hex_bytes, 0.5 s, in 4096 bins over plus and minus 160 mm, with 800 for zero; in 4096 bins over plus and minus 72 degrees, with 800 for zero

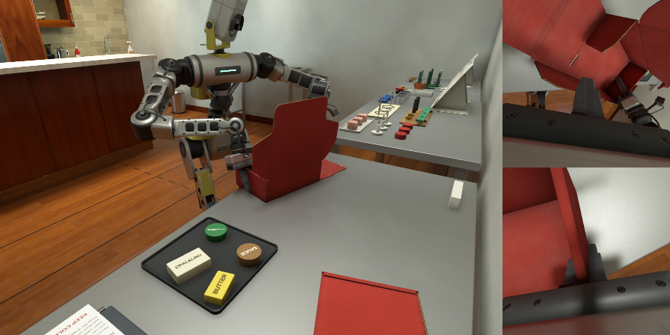R -11 480 893, 22 93 -29, -81 0 -59, 9. L 199 382 1105, -33 79 -52, -30 -60 -74, 0. Base. Camera 1301, -1 42 91, 100 1 0

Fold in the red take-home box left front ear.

800800800800800800FFF5AB51D84E7F76E7936FFE800800800
